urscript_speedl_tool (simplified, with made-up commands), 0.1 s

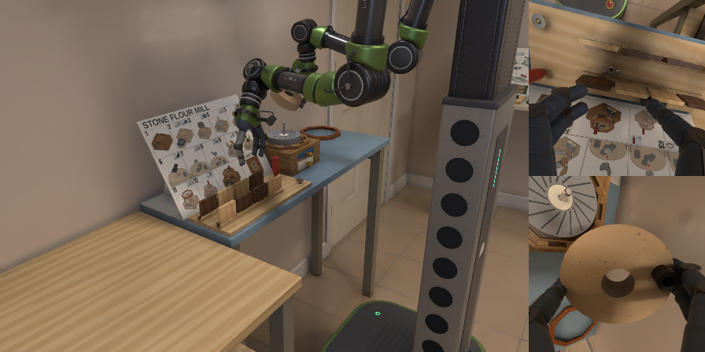R 77 328 1585, -50 83 26, -79 -56 26, 111, tips 0 -63 145, 12 65 147, -12 65 147. L -56 425 1197, 0 100 0, -51 0 -86, 68, tips 0 43 145, 12 -42 147, -12 -42 146. Base. Camera 1387, -1 38 92, 100 3 0

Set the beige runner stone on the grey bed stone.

right: speedl(in_tool([0.056, -0.040, 0.005, 0.41, -0.20, 2.01]), a=5)
right: rq_move(60)
right: set_thumb([0.000, 0.000, 0.000])
right: set_index([0.000, 0.000, 0.000])
right: set_middle([0.000, 0.000, 0.000])
left: speedl(in_tool([0.000, 0.000, 0.000, 0.00, 0.00, 0.00]), a=5)
left: rq_move(117)
left: set_thumb([0.000, 0.000, 0.000])
left: set_index([0.000, 0.000, 0.000])
left: set_middle([0.000, 0.000, 0.000])
set_base([0.000, 0.000, 0.00])
